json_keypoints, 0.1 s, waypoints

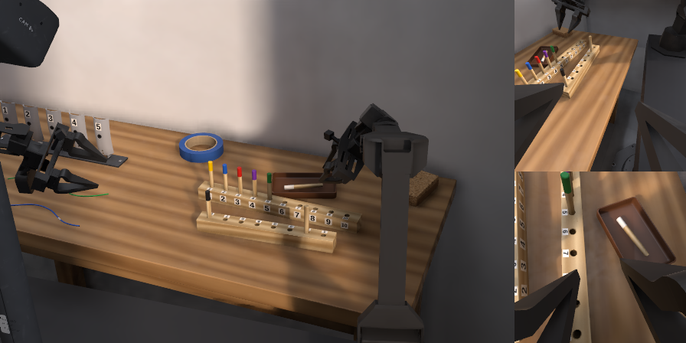R 533 -254 108, 21 58 -79, 97 1 26, 38. L 253 133 212, 28 -86 -43, -95 -19 -25, 66. Camera -858 -577 972, 81 28 -52, 31 -95 -3
{"right": {"points": [508.0, -322.9, 202.5, 504.8, -254.1, 100.1, 560.8, -253.6, 115.1]}, "left": {"points": [218.6, 236.0, 264.2, 211.7, 125.3, 201.5, 293.4, 141.4, 223.1]}}

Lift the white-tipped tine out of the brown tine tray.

{"right": {"points": [563.9, -296.5, 181.8, 551.2, -229.5, 78.8, 607.4, -223.7, 92.1]}, "left": {"points": [218.5, 235.6, 265.1, 211.6, 125.1, 201.8, 293.4, 141.3, 223.0]}}
